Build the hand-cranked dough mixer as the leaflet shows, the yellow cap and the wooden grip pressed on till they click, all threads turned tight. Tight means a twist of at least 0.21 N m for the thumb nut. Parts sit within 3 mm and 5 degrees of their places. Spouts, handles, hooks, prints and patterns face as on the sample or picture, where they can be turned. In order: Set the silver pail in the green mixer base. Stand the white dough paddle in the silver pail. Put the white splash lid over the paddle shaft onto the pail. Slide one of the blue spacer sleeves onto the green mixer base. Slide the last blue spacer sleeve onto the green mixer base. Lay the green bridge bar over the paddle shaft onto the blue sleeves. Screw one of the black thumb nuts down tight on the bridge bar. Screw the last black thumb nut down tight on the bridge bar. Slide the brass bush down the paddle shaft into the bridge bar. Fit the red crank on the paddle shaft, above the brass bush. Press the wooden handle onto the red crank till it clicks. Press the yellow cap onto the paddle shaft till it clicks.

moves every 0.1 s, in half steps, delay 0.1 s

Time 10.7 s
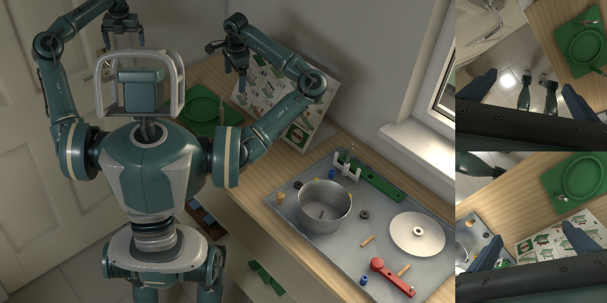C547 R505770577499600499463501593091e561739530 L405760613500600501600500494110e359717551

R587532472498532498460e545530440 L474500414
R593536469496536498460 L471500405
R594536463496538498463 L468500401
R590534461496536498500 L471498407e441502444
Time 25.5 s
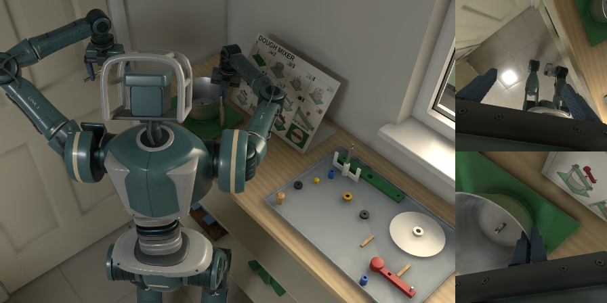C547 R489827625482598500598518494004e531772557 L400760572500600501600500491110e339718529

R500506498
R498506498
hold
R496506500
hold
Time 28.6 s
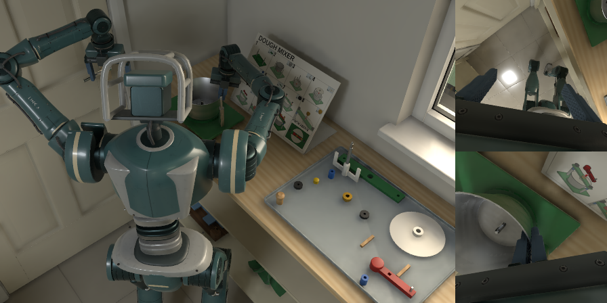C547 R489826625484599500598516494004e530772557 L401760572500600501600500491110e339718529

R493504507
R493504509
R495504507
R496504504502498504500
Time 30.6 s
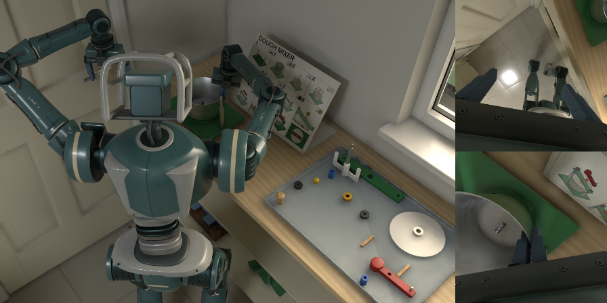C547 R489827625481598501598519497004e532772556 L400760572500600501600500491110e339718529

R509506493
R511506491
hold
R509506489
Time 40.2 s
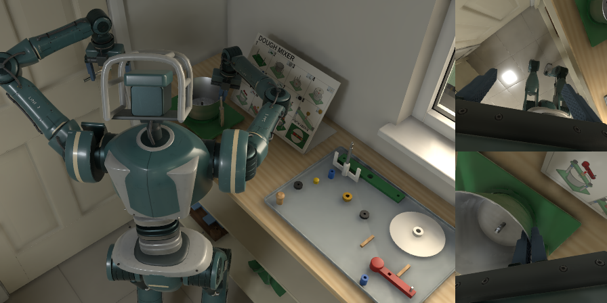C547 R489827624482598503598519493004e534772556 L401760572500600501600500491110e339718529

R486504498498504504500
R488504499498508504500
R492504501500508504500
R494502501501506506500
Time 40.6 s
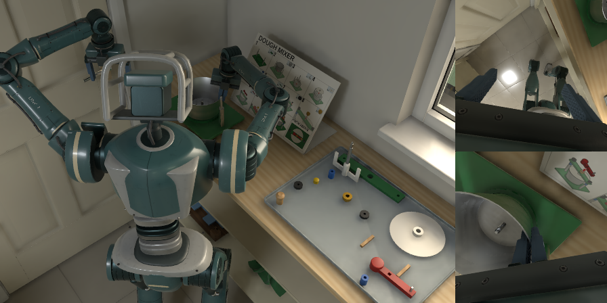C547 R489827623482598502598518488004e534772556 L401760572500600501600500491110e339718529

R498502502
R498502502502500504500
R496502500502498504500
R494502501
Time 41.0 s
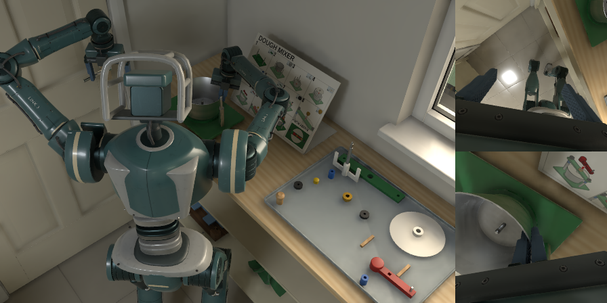C547 R489827623481598503597519488004e535772555 L400760572500600501600500491110e339718529

hold
R494502501500498502500
hold
hold
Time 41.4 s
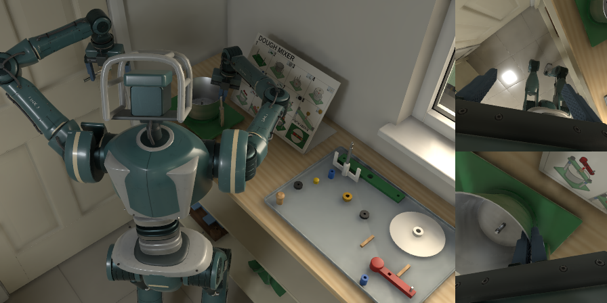C547 R489827623481598502597519488004e534772556 L401760572500600501600500491110e339718529

R496500500
R494500501502498500524
hold
hold
hold
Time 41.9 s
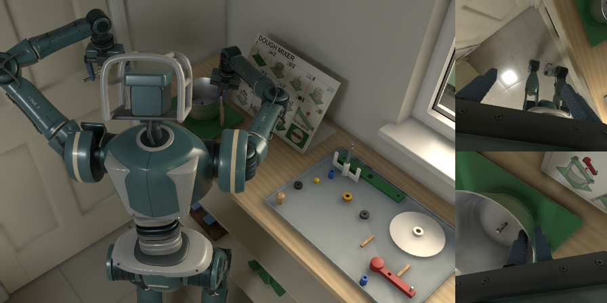C547 R488827624481598503598519489023e534772556 L400760572500600501600500491110e339718529

hold
hold
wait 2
R502478500
R502456500
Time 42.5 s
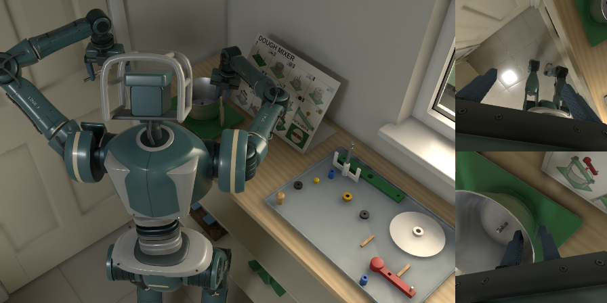C547 R488826623481598503598519489028e535772556 L400760572500600501600500491110e339718529

R502440498
R507440493
R526450479
R544464461498500498500
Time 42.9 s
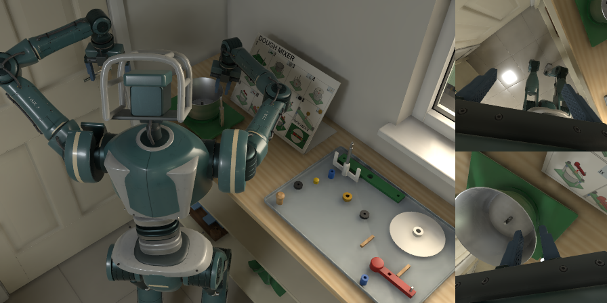C547 R490814622481598503598519489028e538766554 L400760572500600501600500491110e339718529

R564478444498502496500
R575486435500500496503
R583490432500500496500
R584490430498500496500
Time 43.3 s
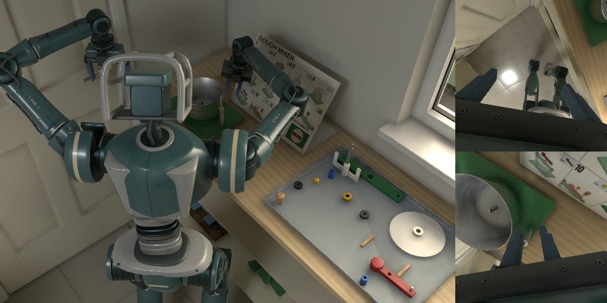C547 R504810610483599503598517489031e555765544 L400760572500600501600500491110e339718529

R584490430498500496500
R586490430497500494500
R587490432
R587490434500500496500
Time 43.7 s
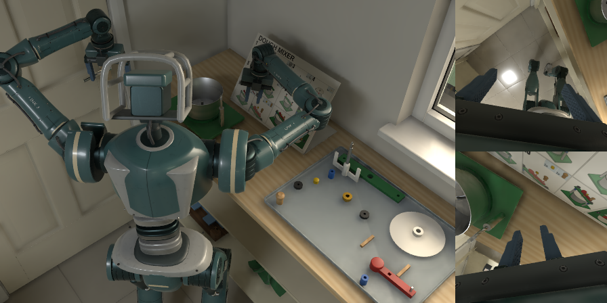C547 R523808595487599502598513488031e569765528 L400760572500600501600500491110e339718529

R587490434497500494500
R589490433497500494500
R589488433
R587490436500500496500
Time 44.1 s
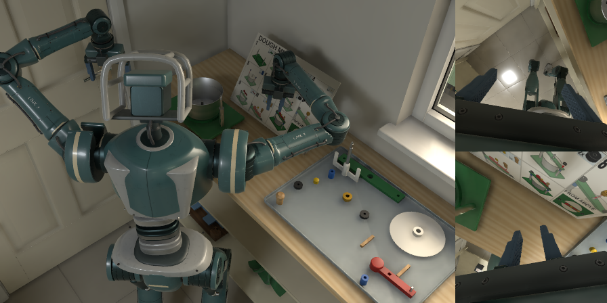C547 R539806583490599502599510488031e576764515 L400760572501600501600500491110e339718529

R589490435497500494500
R589490437497500494500
R591490437499500494500
R591490437499500494500
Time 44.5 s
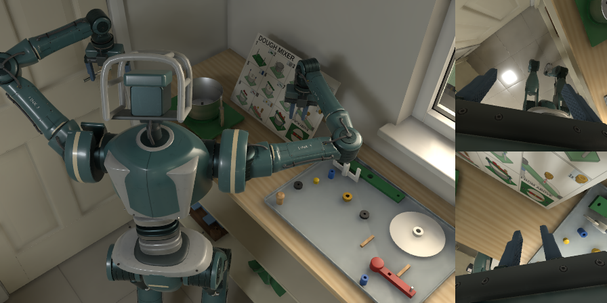C547 R561803568493600501599507488031e582764493 L400760572500600501600500491110e339718529

R591490437
R592490439498500496500
R592490441497500494500
R588490443497500494500
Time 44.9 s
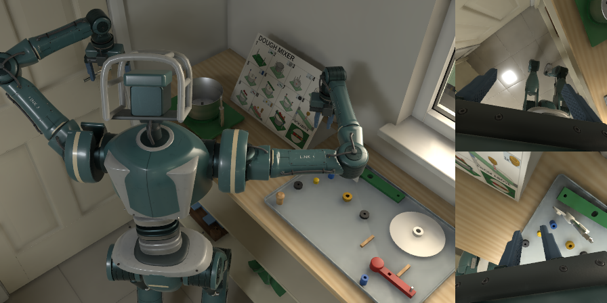C547 R578801556496600501599504488031e583764482 L400760572500600501600500491110e339718529

R581492448499500494500
R567498456
R547508470
R528514483498500498500
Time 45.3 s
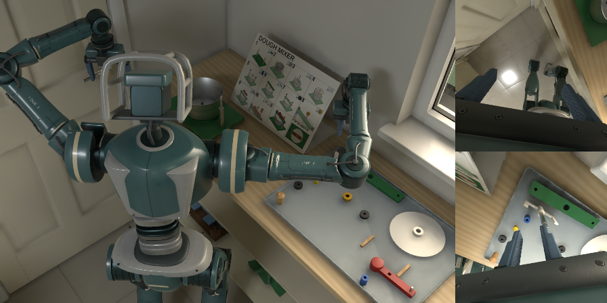C547 R597800545499600501599501488031e582763473 L400760572500600501600500491110e339718529

R515510492
R504504498
hold
hold
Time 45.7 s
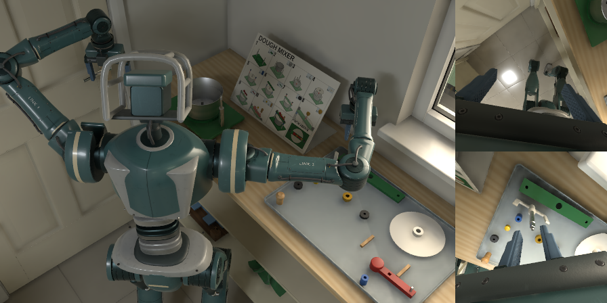C547 R600802543500600500599500488031e582763472 L400760572500600501600500491110e339718529

R502514500e499506494
R502530498e499508492
R502540498502500500500
R502544498
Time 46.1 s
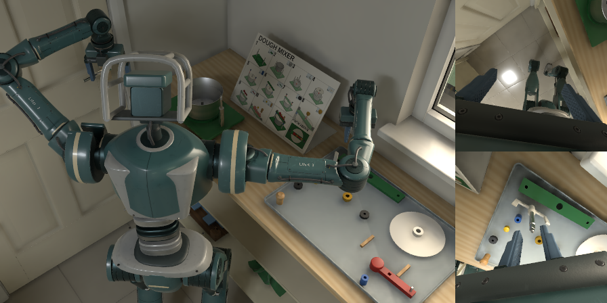C547 R600806543500600500599500488031e581764471 L400760572500600501600500491110e340719529

R502546498
R500546500
R500544500
R500538500
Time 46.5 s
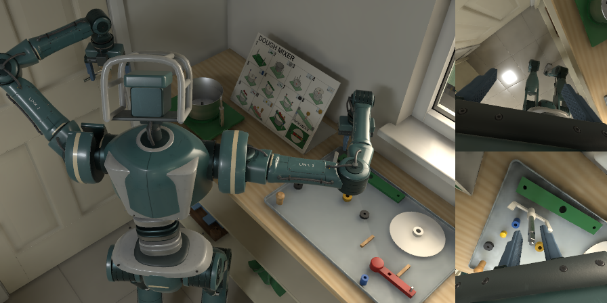C547 R600816543500600500599500488031e581764470 L400760572500600501600500491110e340719529

R500532500
R500524500
R500518500
R500512500
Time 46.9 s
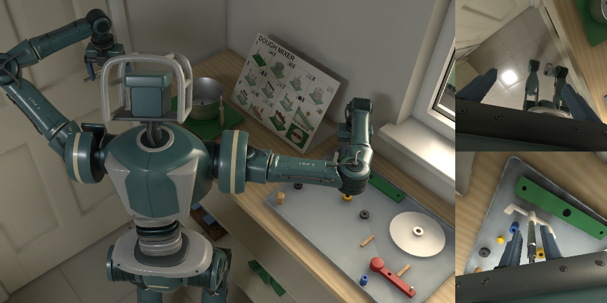C547 R600822543500600500599500488031e581764470 L400760572500600501600500491110e340719529

R500506500
hold
hold
R500500500500500498469
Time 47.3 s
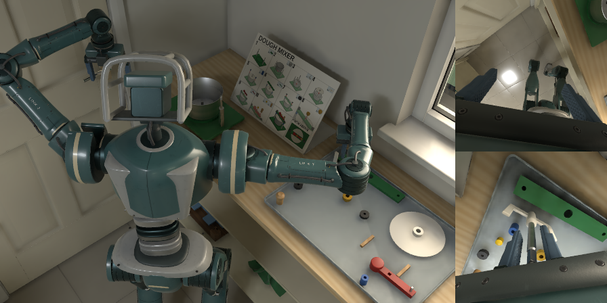C547 R600823543500600501599500488031e581764470 L400760572500600501600500491110e340719529

hold
hold
hold
hold
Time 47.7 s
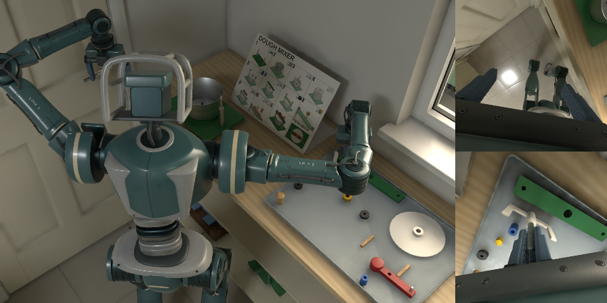C547 R600823543501600500599499488012e581764470 L400760572500600501600500491110e340719529

hold
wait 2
R500478500
R496456502
R485446508
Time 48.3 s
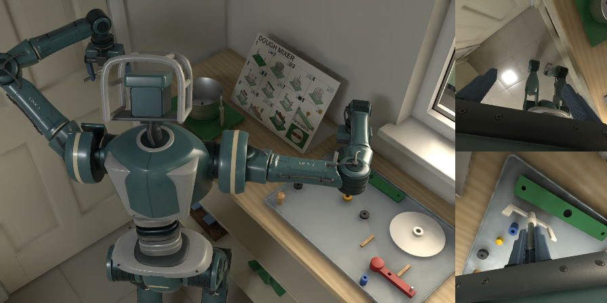C547 R600820543501600500599499488011e581764469 L401760572500600501600500491110e340719529

R467446514
R440452525500498502500
R421460531
R408466537
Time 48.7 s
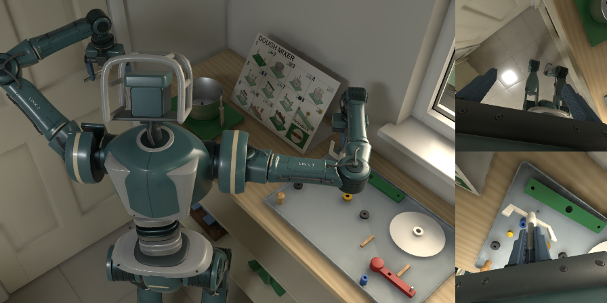C547 R591810546501600500599499489011e582764473 L400760572500600501600500491110e340719529

R402468542
R402470544
R404470543e503496562
R403468546e500488570 Le498494498
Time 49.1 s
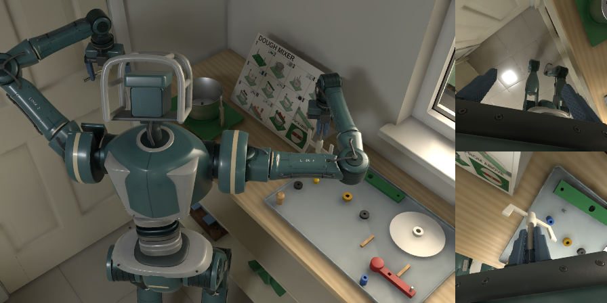C547 R570803555501600500599499489011e583764484 L401760572500600501600500491110e339718529

R403468548
R407468549
R407470551500498502500
R409468553
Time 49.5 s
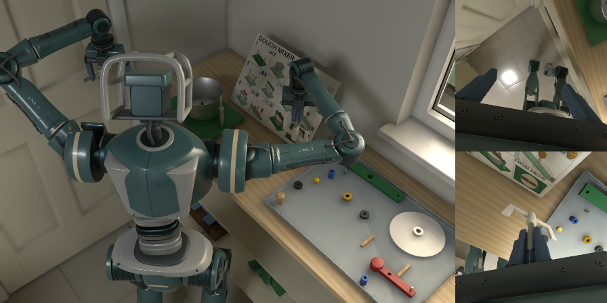C547 R552797563501600500599499489011e581762497 L400760572500600501600500491110e339718529

R409468553
R410470555
R410468559e456468588
R412468559e449454580
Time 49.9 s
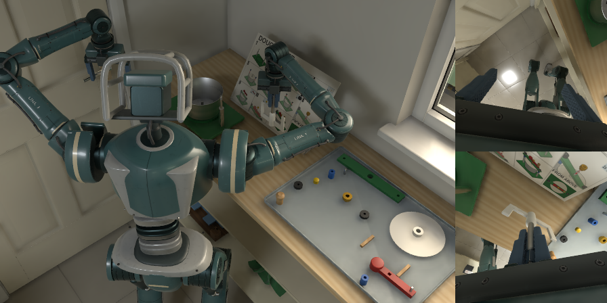C547 R530789576501600500599499490011e572757522 L401760572500600501600500491110e339718529

R412468559e442448575
R414468560e436450570
R417470564e429460569
R417472566500498500500e421470568
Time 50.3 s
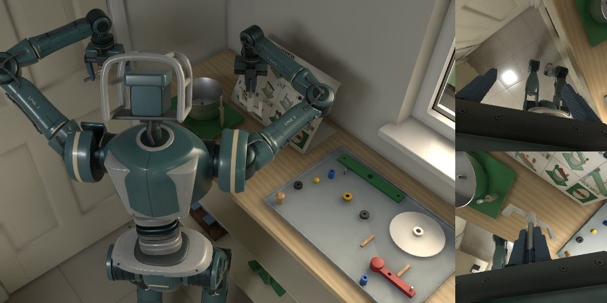C547 R511782589501600500599499490011e558747538 L401760572500600501600500491110e340718529

R417476568
R418484570
R418492572
R420502576
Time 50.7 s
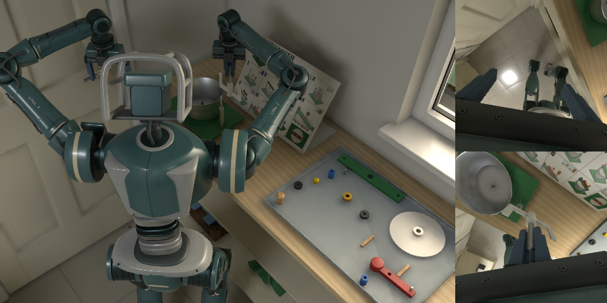C547 R495778601501600499600499491011e544743548 L400760572500600501600500491110e340718529

R422512575
R428530573
R437550568502498500500
R450568556
